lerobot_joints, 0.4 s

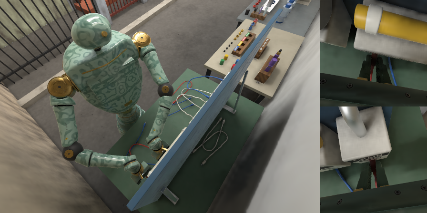R joints 56 32 -80 77 56 -59 62, 573 -185 858, 48 9 -87, 18 -98 -1, 12. L joints 71 -6 -107 52 73 -72 107, 544 -23 858, 41 8 -91, 18 -98 -1, 13. Torso joints 418. Base. Camera 715 -142 1859, -42 29 -86, 64 76 -6
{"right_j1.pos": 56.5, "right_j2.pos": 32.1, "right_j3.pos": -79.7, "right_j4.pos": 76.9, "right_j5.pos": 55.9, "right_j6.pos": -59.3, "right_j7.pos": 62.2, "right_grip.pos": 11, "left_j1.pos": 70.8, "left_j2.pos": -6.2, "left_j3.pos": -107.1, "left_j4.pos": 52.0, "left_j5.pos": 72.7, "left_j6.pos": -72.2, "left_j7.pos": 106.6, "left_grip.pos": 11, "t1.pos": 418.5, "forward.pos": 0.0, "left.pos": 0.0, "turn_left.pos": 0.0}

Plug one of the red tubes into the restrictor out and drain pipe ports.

{"right_j1.pos": 56.8, "right_j2.pos": 31.2, "right_j3.pos": -79.5, "right_j4.pos": 74.9, "right_j5.pos": 56.6, "right_j6.pos": -58.4, "right_j7.pos": 60.8, "right_grip.pos": 0, "left_j1.pos": 70.5, "left_j2.pos": -6.5, "left_j3.pos": -107.0, "left_j4.pos": 50.1, "left_j5.pos": 72.0, "left_j6.pos": -70.9, "left_j7.pos": 105.2, "left_grip.pos": 0, "t1.pos": 418.2, "forward.pos": 0.0, "left.pos": -0.1, "turn_left.pos": 0.0}
